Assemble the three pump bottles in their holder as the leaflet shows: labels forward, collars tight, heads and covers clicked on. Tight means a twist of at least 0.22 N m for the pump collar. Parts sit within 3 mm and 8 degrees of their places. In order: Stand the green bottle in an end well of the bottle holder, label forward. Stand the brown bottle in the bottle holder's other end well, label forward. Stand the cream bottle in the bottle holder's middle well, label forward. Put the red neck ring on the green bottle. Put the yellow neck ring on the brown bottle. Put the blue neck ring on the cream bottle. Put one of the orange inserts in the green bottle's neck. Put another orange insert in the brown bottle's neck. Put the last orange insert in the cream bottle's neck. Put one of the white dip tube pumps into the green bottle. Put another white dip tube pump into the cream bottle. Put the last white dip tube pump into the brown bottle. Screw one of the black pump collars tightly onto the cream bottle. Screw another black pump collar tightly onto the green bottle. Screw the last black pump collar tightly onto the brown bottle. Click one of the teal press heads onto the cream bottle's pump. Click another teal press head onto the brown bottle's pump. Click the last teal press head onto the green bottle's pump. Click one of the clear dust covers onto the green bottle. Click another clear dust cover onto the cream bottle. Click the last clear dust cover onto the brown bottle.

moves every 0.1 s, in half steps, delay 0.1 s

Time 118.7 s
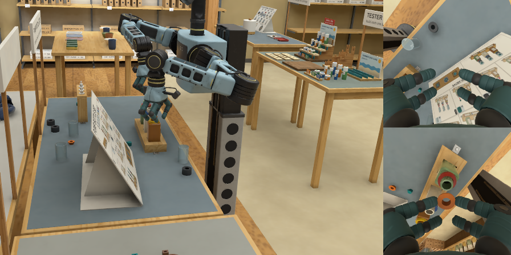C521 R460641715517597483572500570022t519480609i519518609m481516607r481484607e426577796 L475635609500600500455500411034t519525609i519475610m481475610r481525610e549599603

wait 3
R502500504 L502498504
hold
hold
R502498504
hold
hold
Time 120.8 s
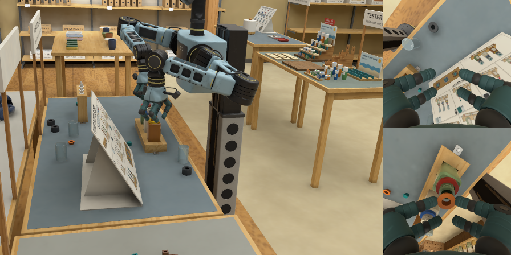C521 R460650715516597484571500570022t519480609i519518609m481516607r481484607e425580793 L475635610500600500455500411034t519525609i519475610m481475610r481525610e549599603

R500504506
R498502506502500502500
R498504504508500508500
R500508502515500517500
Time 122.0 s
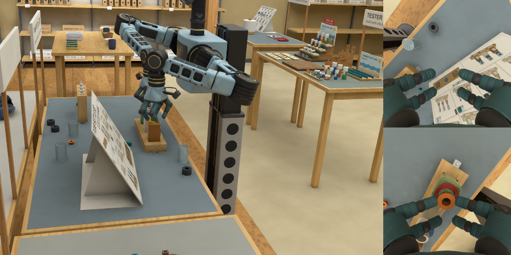C521 R459653716499600502571500570022t519480609i519518609m481516607r481484607e424575778 L475635610500600500455500411034t519525609i519475610m481475610r481525610e549599603

R502500500t500501499i500498499
R502502502t500499500i500499500
R502502502t500498500i500502500m500502500r500498500
R502502502t500496500i500504500m500505500r500495500
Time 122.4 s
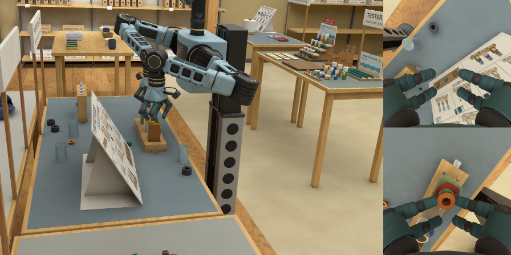C521 R460654715499600502571500570024t519479609i519519609m481516607r481484607e424576778 L475635610500600500455500411034t519525609i519475610m481475610r481525610e549599603

R502502502i500505500m500506500r500494500
R502500502t500500499i500502500m500502500r500498500
R502486502t500499501i500504501m500505502r500495502
R500474500t500499501i500503500
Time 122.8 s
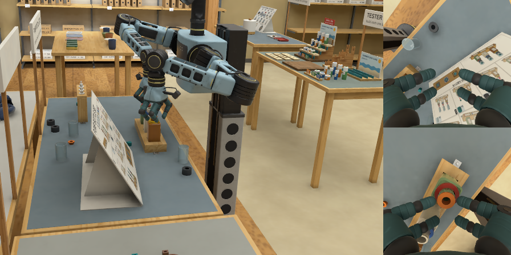C521 R460654715499600502571500570030t519476609i519522609m481521607r481479607e424575778 L475635610500600500455500411034t519525609i519475610m481475610r481525610e549599603

R489466483494504498500m500504502r500496502e504484508
R474470463488510495500t500499500
R449478427474520491500
R431488401461530486500m500501500
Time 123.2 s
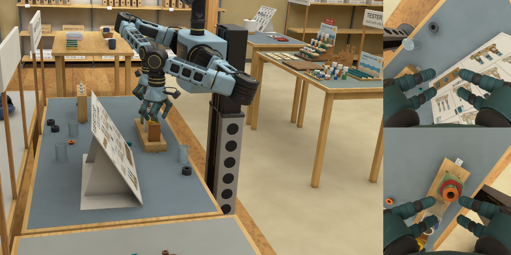C521 R457649711500600497574501568034t519475610i519525610m481524609r481475609e425574779 L475635610500600500455500411034t519525609i519475610m481475610r481525610e549599603

R416496380449540479500
R408500371441544475500
R406502369439544469500
R406508371442542467500
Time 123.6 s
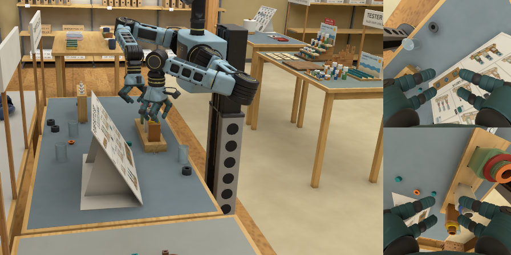C521 R443648689510594469587507548034t519475610i519525609m481525609r481475609e423584780 L475635610500600500455500411034t519525609i519475610m481475610r481525610e549599603

R416526384449536471500
R429548400461528476500
R451568430473520485500
R470580456482512491500
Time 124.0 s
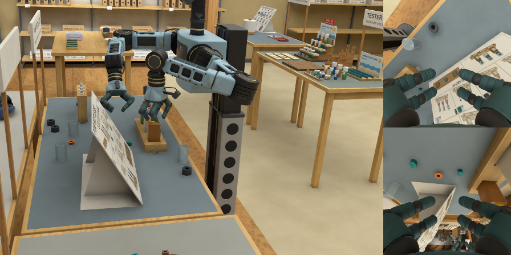C521 R429653669517580443596501529034t519475610i519525609m481525609r481475609e423599775 L475635610500600500455500411034t519525609i519475610m481475610r481525610e549599603

R485578481
R496568494
R500550500
R502532502
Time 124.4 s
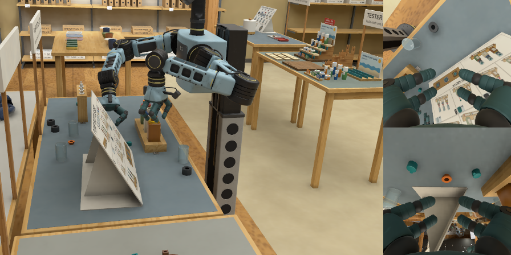C521 R426666664517577438597499525034t519475610i519525609m481525609r481475609e424607773 L475635610500600500455500411034t519525609i519475610m481475610r481525610e549599603

R502516502
hold
R502502502
hold
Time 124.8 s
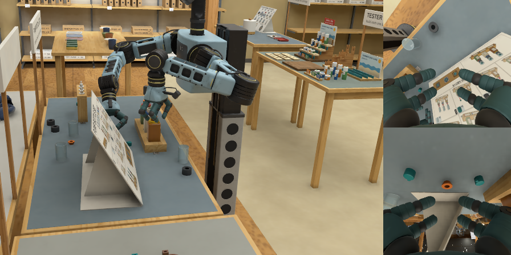C521 R426669664516577438597500525034t519475610i519525609m481525609r481475609e424608773 L475635610500600500455500411034t519525609i519475610m481475610r481525610e549599603

hold
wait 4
R504508494
R507518486
R509538472
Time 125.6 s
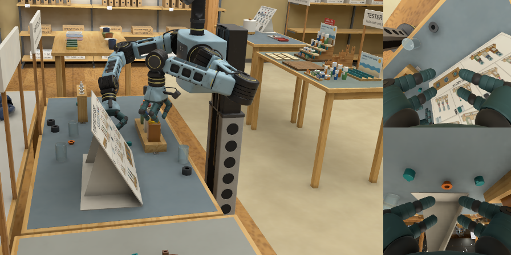C521 R426670664516577438597500525034t519475610i519525609m481525609r481475609e425608771 L475635610500600500455500411034t519525609i519475610m481475610r481525610e549599603

R512550463
R512554459
R512548463
R509536472
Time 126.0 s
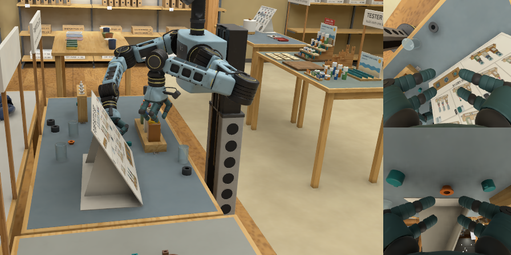C521 R428678657517577438597499526034t519475610i519525609m481525609r481475609e428614763 L475635610500600500455500411034t519525609i519475610m481475610r481525610e549599603

R507524482
hold
hold
hold
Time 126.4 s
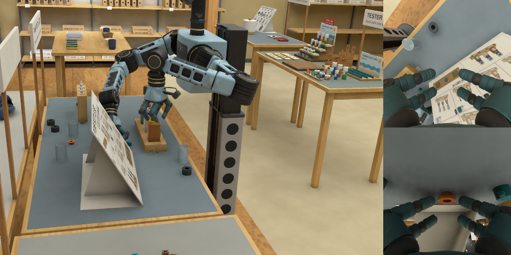C521 R429682654516577438597500525034t519475610i519525609m481525609r481475609e429616760 L475635610500600500455500411034t519525609i519475610m481475610r481525610e549599603

Rt500505500i500495500m500495500r500505500
Rt500509500
Rt500504500r500505500
Rt500505500i500495500m500495500r500505500
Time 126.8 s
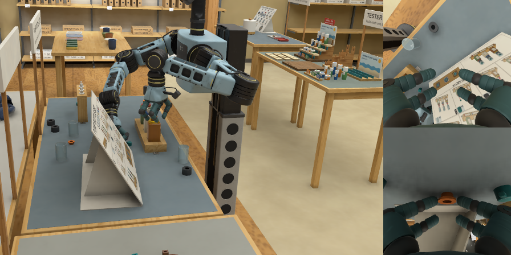C521 R429682654516577438597500525025t519481610i519522610m481521609r481479609e429616760 L475635610500600500455500411034t519525609i519475610m481475610r481525610e549599603

Rt500501499i500498499m500499499r500501499
Rt500504498i500496498m500497498r500503498
hold
Ri500495497m500497499
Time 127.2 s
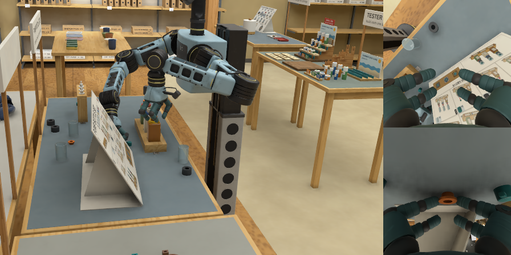C521 R429682654516577438597500525023t519482609i519521610m481518608r481482608e429616760 L475635610500600500455500411034t519525609i519475610m481475610r481525610e549599603

hold
hold
R500490508
R499478514
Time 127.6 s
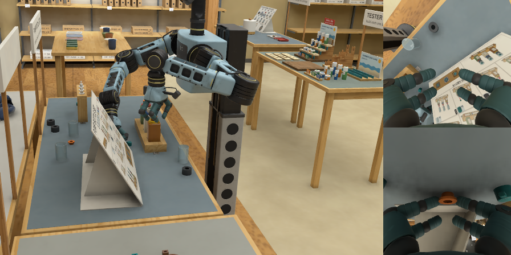C521 R429682654516577438597500525022t519482609i519520609m481516608r481483607e429616761 L475635610500600500455500411034t519525609i519475610m481475610r481525610e549599603

R499450516502498500500e483464513
R503422512504494502500
R509388512508488504500
R519364515510482506500
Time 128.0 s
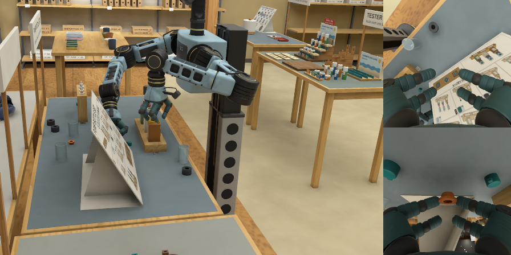C521 R429670656517578440596501528022t519482609i519520609m481516607r481483607e426608763 L475635610500600500455500411034t519525609i519475610m481475610r481525610e549599603

R535352528514478507500
R554350539514476507500
R578362550516474507500
R600380553516472507500
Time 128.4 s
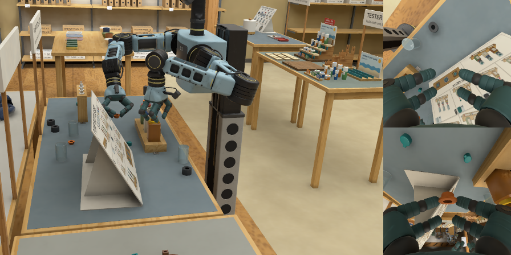C521 R437645662520583448592503540022t519482609i519520609m481516607r481483607e423592767 L475635610500600500455500411034t519525609i519475610m481475610r481525610e549599603

R620408542516472505500
R633436523516472505500
R630464500514476503500
R619484484512480501500
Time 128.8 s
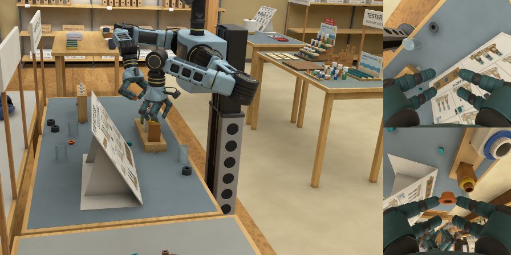C521 R458633667524588459585502553022t519482609i519520609m481516607r481483607e425582763 L475635610500600500455500411034t519525609i519475610m481475610r481525610e549599603

R601498477508486500500
R579510478504490500500
R551526486502492500500
R526538493
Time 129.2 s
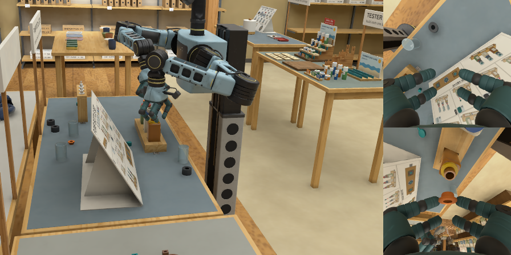C521 R472634663526590465581500559022t519482609i519520609m481516607r481483607e429581753 L475635609500600500455500411034t519525609i519475610m481475610r481525610e549599603

R510536498
R504528502
hold
R502506502
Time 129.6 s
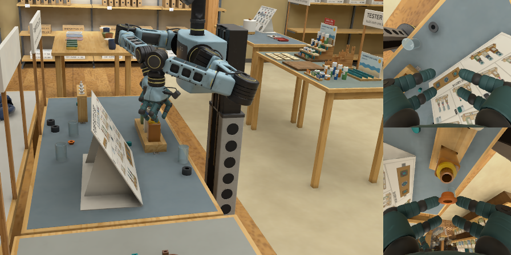C521 R473640662527590465580500560022t519482609i519520609m481516607r481483607e429583752 L475635610500600500455500411034t519525609i519475610m481475610r481525610e549599603

R502502502
hold
hold
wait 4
R500510504
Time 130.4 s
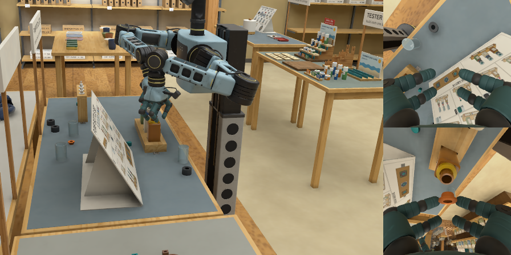C521 R473640662527590465580500560022t519482609i519520609m481516607r481483607e429583752 L475635610500600500455500411034t519525609i519475610m481475610r481525610e549599603

R500520504
R500534504502500502500
R500542502
R500538502
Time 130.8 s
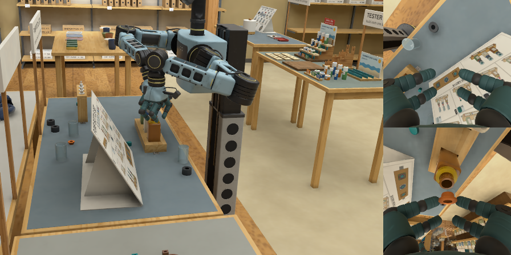C521 R473645662526590466580500560022t519482609i519520609m481516607r481483607e429585751 L475635610500600500455500411034t519525609i519475610m481475610r481525610e549599603

R500528502
R500516504
R502508502
R504504500
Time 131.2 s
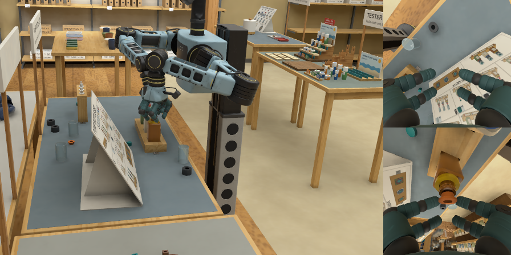C521 R473649662526590466580500560022t519482609i519520609m481516607r481483607e429587751 L475635610500600500455500411034t519525609i519475610m481475610r481525610e549599603

R504502498498500500500
R504500500490500494500
R502498502483500487500
R498498506473500479500
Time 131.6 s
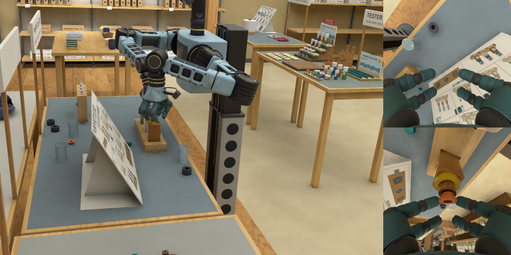C521 R474649662529588462580500560022t519482609i519520609m481516607r481483607e428589752 L475635609500600500455500411034t519525609i519475610m481475610r481525610e549599603

R496498508467500476500
R498500508475500481500
hold
hold
